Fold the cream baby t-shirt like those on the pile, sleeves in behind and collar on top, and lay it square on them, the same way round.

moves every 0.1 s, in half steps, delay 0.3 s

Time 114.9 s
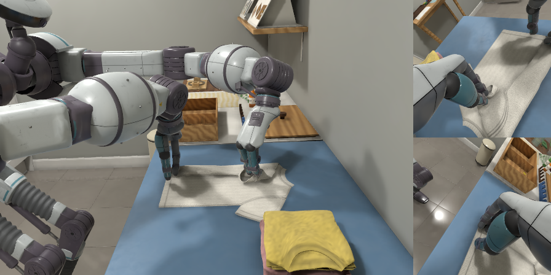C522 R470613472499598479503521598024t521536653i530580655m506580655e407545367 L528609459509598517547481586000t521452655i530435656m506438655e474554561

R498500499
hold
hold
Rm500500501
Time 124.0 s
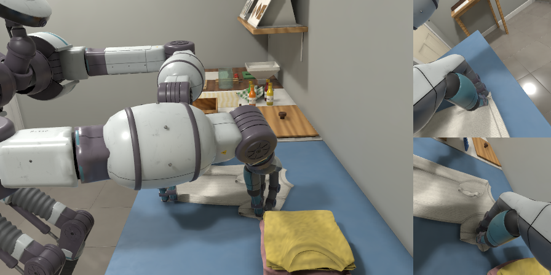C522 R529615425500600499553501585000t521546654i530565656m506563654e411554370 L471615442500600503503497600000t521454654i530436655m506438655e473551581

Rt502519494 Lm501504498
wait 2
R501486506499496502500e508486505 L501496503497500501500
R501470513498492503500e512478510 L501490506494500501500
R501458520496488502500e519474515 L502488508493500500500
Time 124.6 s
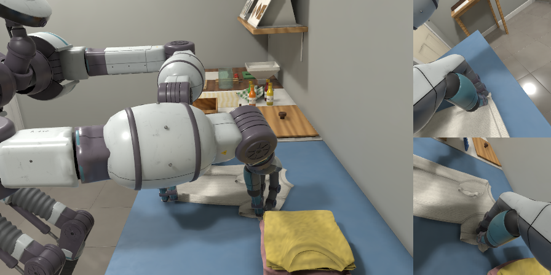C522 R529615425500600499553501585000t521547654i530564655m506561654e411554370 L471615442500600503503497600000t521453654i530436655m506439654e473551581

R502458523496486502500 L501486510491500499500
R501460524496484502500 L501488510491500499500
R501464524495484504500 L501490510492500502500
R501464527493484503500 L502492511492500502500
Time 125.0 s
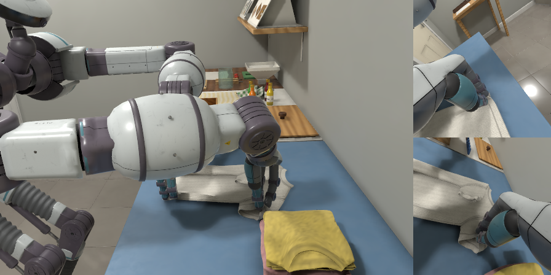C522 R529609428499600497548503588000t520547654i530564655m506561654e414549372 L472614443500600499503501600000t520453654i530436655m506439654e473551584

R502466530493482503500 L501490513493500500500
R502470530496480502500 L498490513493500500500
R503472533496480502500 L500492512493500500500
R503476533496480502500e528480530 L501494513492500502500
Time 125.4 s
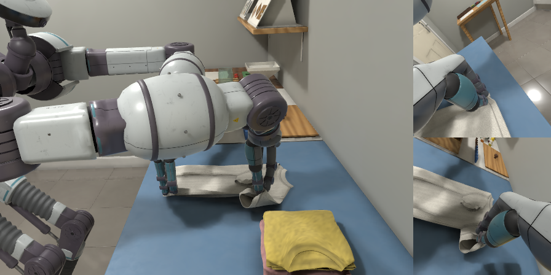C522 R530601433498600493537507593000t520547654i530563655m506561654e419546377 L472611445500600493503507600000t520453654i530436655m506439654e472553590

R502480537494478501500 L501492513492500502500
R500484536494478501500 L500494514493500500500e494504524
R500488536494476501500 L500494514493500500500e494502524
R502490534494476501500 L500496514493500500500e493506526
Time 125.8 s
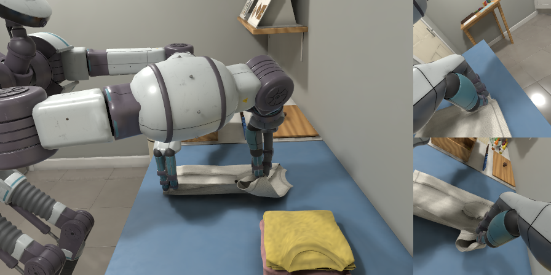C522 R530596439498599490523510597000t520547654i530563655m506561654e424543382 L472610447499599488503512599000t521453654i530436655m506439654e471555595

R500494536494476501500 L502498516492500502500e491512528
R501498539494478501500 L501500513492500502500
R502504534494480501500 L500502512493500500500
R500504522497486501500 L500500507
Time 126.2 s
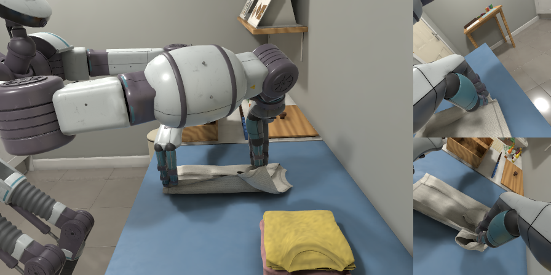C522 R530594446500599486507514599000t520547654i530563655m505561654e430541389 L472608450500598483503517598000t521453654i530436655m506439654e469556600

R500502507
hold
hold
hold
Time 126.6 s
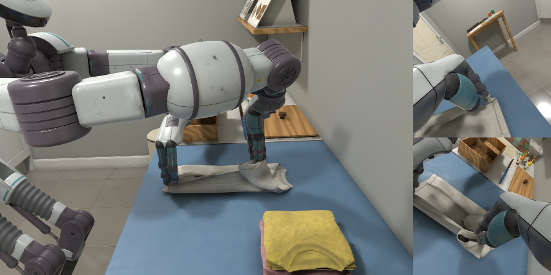C522 R530594452501599483495517598000t520547654i530563655m505562654e433541393 L472608452499598478503522598000t521453654i530436655m506439654e468558603

hold
hold
hold
hold
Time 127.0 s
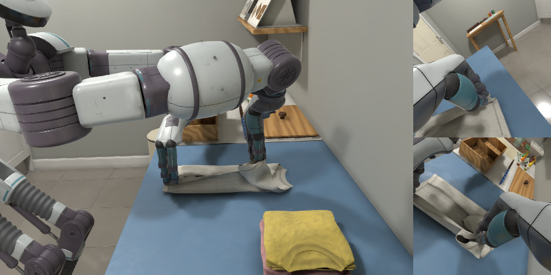C522 R530594452501599483495517598000t520547654i530563655m505562654e433541393 L472608452499598478503522598000t521453654i530436655m506439654e468557603

hold
hold
hold
hold
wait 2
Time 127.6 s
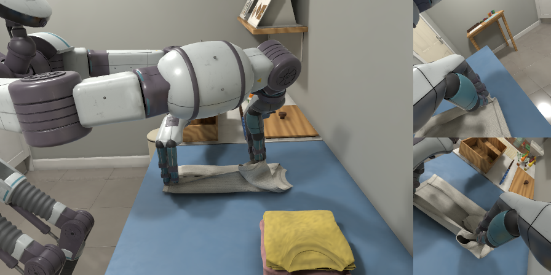C522 R530594452501599483495517598000t520547654i530563655m505562654e433541393 L472608452499598479503521598000t521453654i530436655m506439654e468557603

hold
hold
hold
hold
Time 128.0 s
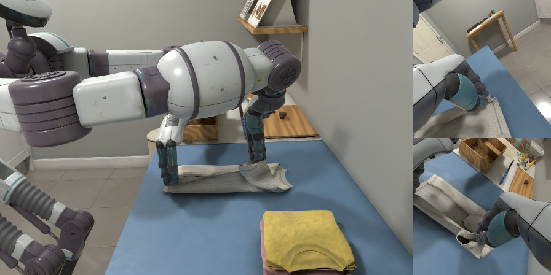C522 R530594452501599483495517598000t519547654i530563655m505562654e433541393 L472608452499598479503521598000t521453654i530436655m506439654e468557603

hold
hold
hold
hold
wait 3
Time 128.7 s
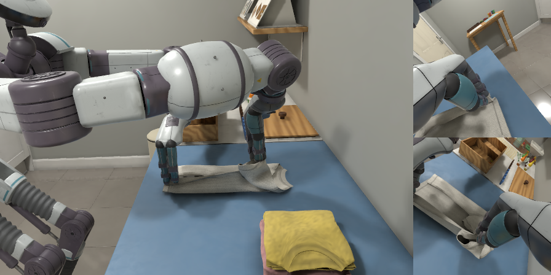C522 R530594452501599483495517598000t519547654i530563655m505562654e433541393 L472608452499598479503521598000t521453654i530436655m506439654e468557603

hold
hold
hold
hold
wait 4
